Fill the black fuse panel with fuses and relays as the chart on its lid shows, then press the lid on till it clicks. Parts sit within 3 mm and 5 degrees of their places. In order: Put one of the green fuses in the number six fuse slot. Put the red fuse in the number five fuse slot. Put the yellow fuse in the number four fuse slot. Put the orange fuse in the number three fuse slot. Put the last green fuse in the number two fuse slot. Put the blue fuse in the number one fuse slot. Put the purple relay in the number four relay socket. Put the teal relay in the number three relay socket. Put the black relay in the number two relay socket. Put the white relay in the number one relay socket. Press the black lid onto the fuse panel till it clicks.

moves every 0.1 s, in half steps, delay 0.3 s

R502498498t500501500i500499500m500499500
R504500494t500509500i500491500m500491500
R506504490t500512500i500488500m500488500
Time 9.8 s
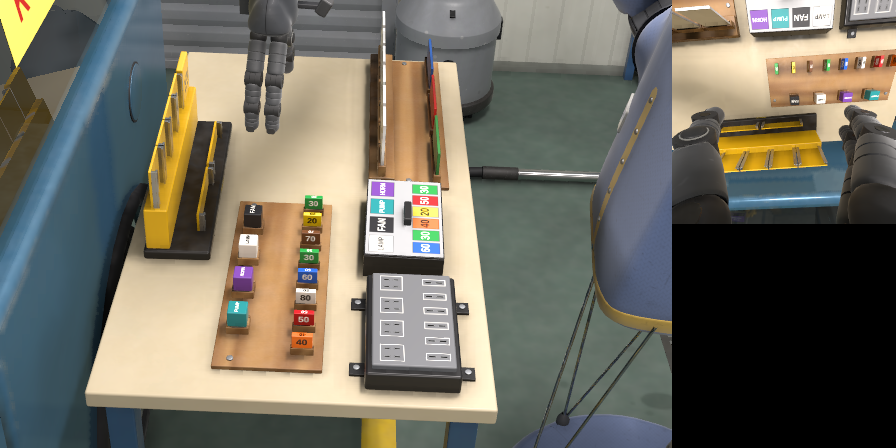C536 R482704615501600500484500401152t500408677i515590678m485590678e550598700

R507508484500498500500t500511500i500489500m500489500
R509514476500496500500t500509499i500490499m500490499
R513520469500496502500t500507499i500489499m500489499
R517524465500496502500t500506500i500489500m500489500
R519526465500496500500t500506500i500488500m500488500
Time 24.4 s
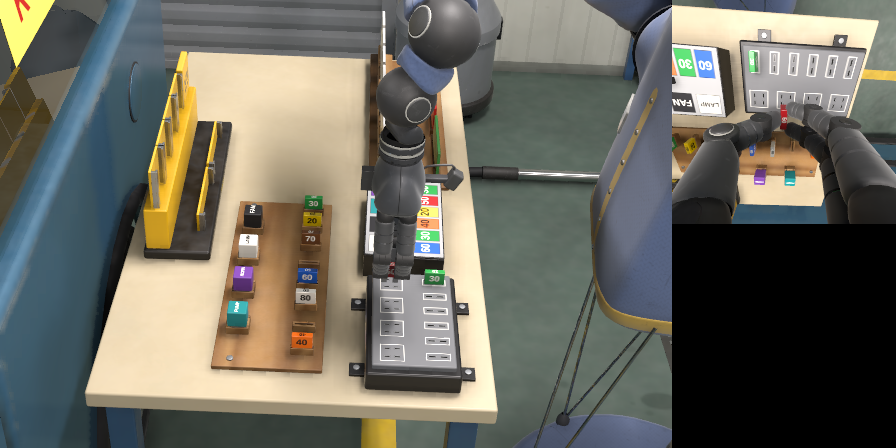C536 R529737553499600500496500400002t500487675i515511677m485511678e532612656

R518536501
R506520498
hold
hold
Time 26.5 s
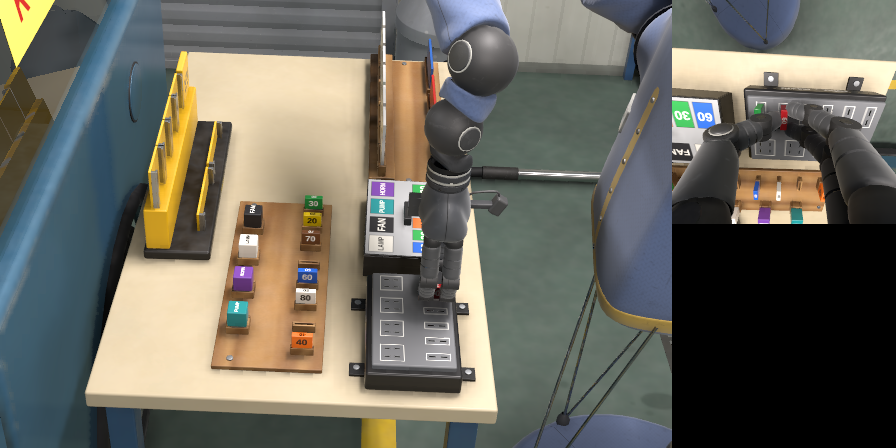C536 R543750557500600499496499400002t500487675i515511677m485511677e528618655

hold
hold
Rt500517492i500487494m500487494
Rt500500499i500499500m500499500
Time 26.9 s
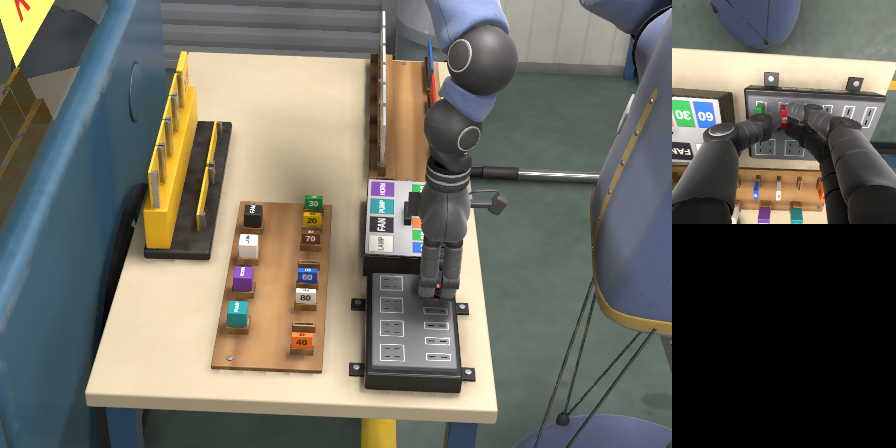C536 R543750557500600500496500400002t500487675i515511677m485511677e528618656

Rt500499500i500501500m500501500
Rt500497500i500502500m500502500
Ri500502500m500502500
hold
Rt500497500
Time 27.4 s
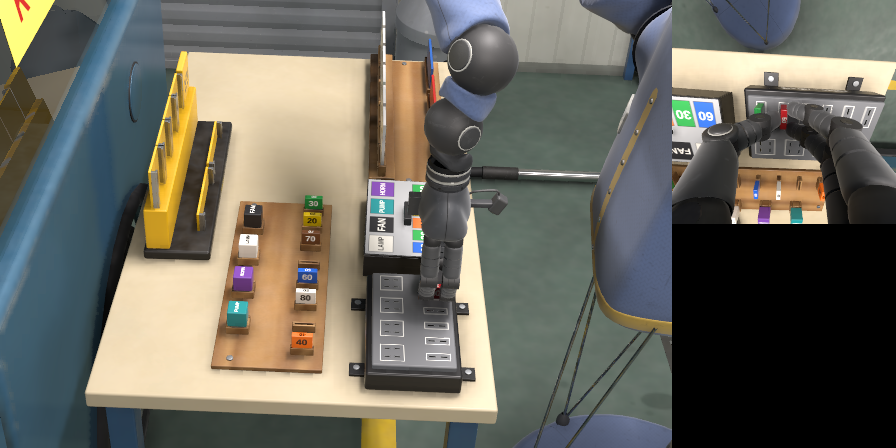C536 R543749557500600500496500400005t500485675i515513678m485513678e528618655

hold
R502494500
R502484498t500496501
R498474500
R492464506i500502500m500501500
R479466525t500500501m500503500
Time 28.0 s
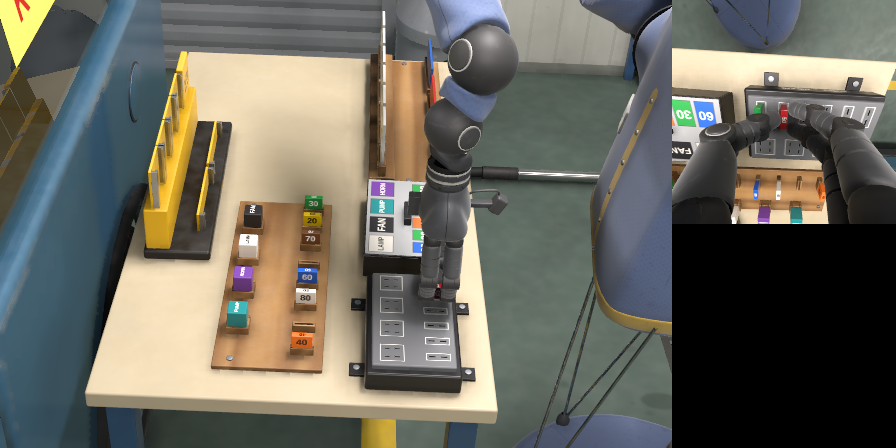C536 R543749557500600500496500400008t500484675i515515678m485515678e528618655

R458476548i500503500e509486560
R441488567t500500501e507492574
R433494573
R433496573
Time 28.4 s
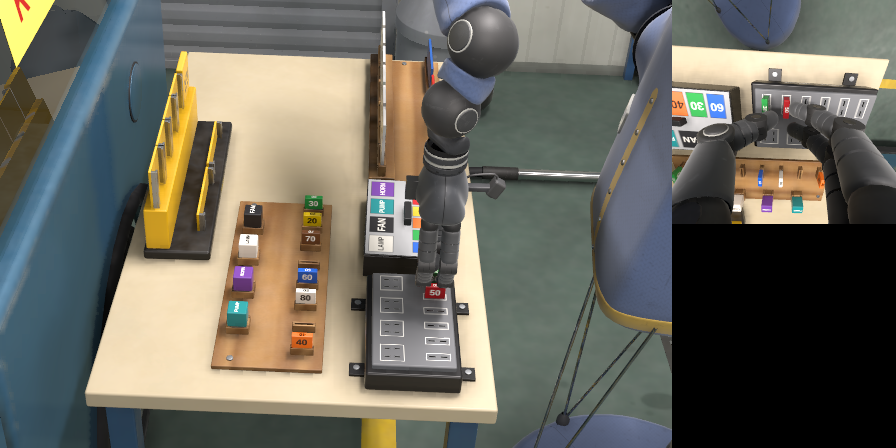C536 R541743559500600500496500400012t500481676i515516678m485516678e530615660

R435496573
R437498573e509502566
R435498571e511500562
R433498571e510502558
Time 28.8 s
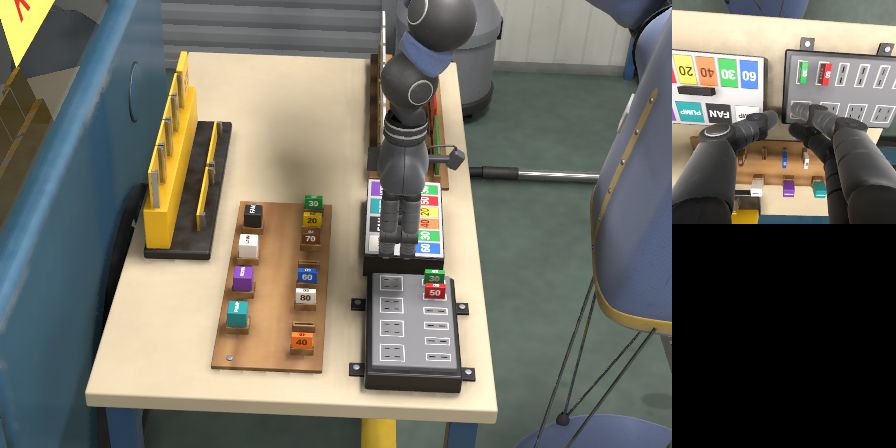C536 R527741574500600499496499400014t500481677i515518678m485517678e531614676

R433498571
R435502571
R437510571502500502500
R447528560e500520536
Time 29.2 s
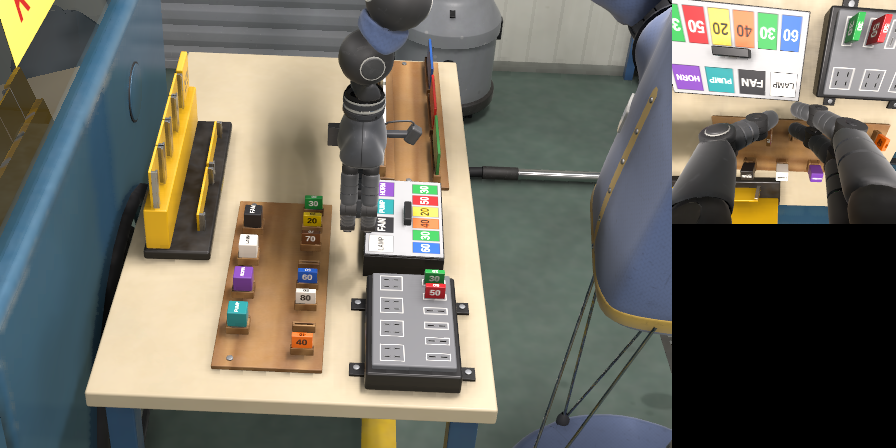C536 R513741589501600499496499400014t500481677i515518678m485518678e534615690

R466550537e487530519
R483556517e480534507
R494546504
R502526498
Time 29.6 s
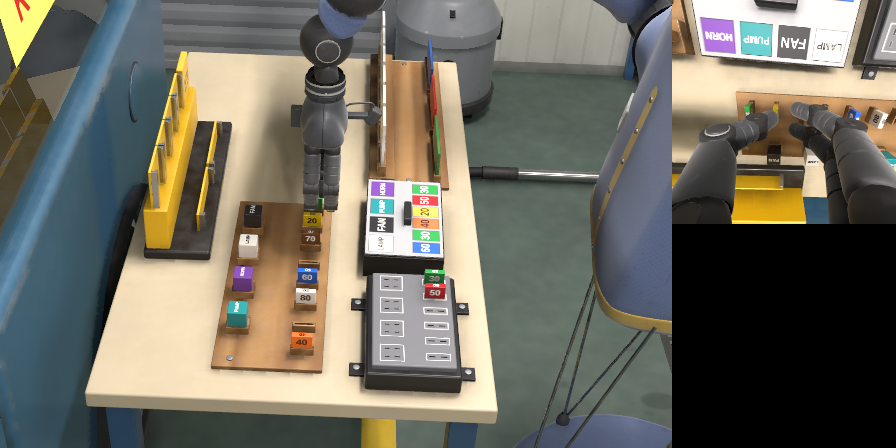C536 R500744604500600499497500400014t500481677i515518678m485518678e535618700

hold
R502500498
R502498498
hold
